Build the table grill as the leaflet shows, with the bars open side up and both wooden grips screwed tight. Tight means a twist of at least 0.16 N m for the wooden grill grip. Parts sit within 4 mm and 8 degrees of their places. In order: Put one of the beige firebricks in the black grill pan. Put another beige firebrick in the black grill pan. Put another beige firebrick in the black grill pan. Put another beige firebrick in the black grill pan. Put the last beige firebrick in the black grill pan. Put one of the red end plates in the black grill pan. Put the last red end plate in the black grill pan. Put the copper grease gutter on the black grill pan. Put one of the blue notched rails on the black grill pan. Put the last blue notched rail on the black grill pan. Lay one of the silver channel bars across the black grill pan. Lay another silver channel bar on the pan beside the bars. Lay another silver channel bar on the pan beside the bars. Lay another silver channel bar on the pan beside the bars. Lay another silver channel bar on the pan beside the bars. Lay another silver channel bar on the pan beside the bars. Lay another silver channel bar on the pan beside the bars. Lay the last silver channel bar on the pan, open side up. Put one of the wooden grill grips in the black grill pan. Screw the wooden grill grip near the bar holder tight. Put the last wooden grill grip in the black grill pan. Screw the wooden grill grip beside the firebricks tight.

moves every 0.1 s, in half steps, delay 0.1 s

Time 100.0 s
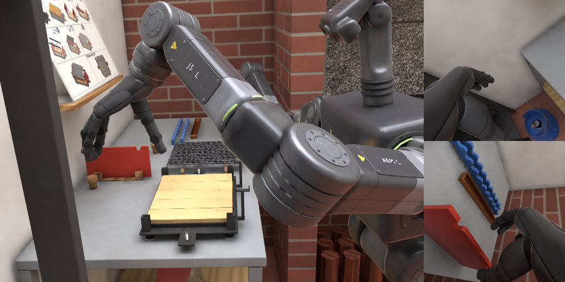C518 R516603685515579559403500525069t515505625i524588625m507588625r490540566l479539560e554601590 L456558421505600504599496490096t515512623i521394624m504394625r487393622l472396602e521549362

hold
R501502498
hold
hold
hold
R502504497t500504500i500495500m500495500
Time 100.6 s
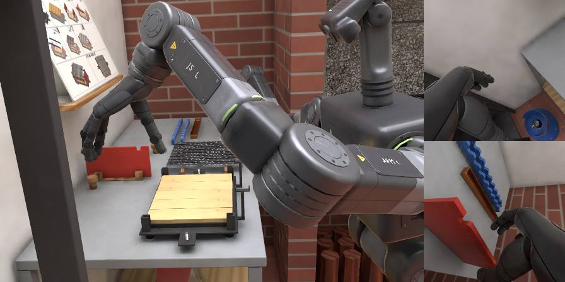C518 R517605686516579560403500525069t515505625i524588625m507588625r490540566l479539560e554603590 L456558421505600504599496490096t515512623i521394624m504394625r487393622l472396602e521549362

R502510497
R501520498i500495500m500495500
R503526499t500503500i500495500m500495500
R503526499t500503500i500495500m500495500
R501518498t500503500i500495500m500495500
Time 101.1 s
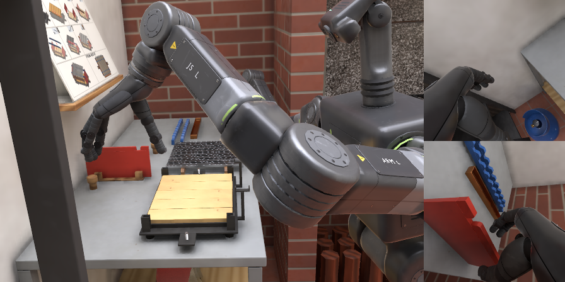C518 R517611686516579560403500525055t515510625i524580625m506580625r490540566l479539560e554606588 L456558421505600504599496490096t515512623i521394624m504394625r487393622l472396602e521549362

Rt500504500i500495500m500495500
Rt500504500i500495500m500495500
Rt500504500i500495500m500495500
Rt500504500i500495500m500495500
Rt500505500i500495500m500495500
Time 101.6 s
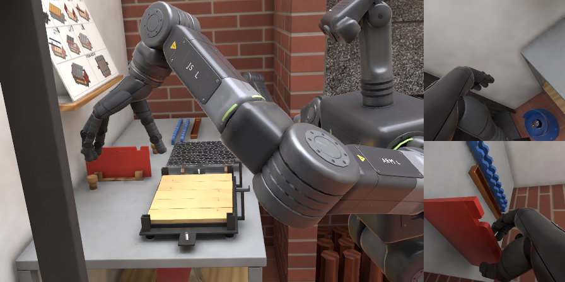C518 R517612686516579560403500525043t515515625i524573625m506573625r490540566l479539560e554606588 L456558421505600504599496490096t515512623i521394624m504394625r487393622l472396602e521549362

Rt500505500i500495500m500495500
Rt500505500i500495500m500495500
Rt500505500i500495500m500495500
Rt500506500i500495500m500495500
Rt500506500i500494500m500495500
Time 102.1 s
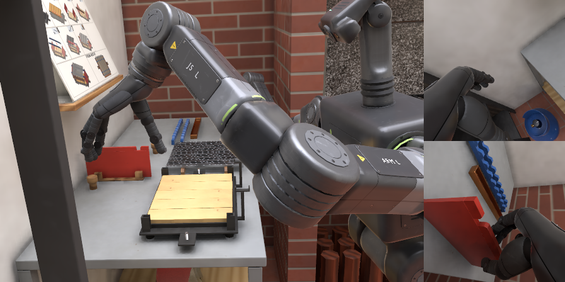C518 R517612686516579560403500525028t515522625i524565626m506565625r490540566l479539560e554606588 L456558421505600504599496490096t515512623i521394624m504394625r487393622l472396602e521549362

Rt500506500i500494500m500495500
Rt500506500i500494500m500495500
Rt500506500i500494500m500495500
Rt500506500i500494500m500495500
Rt500506500i500494500m500495500
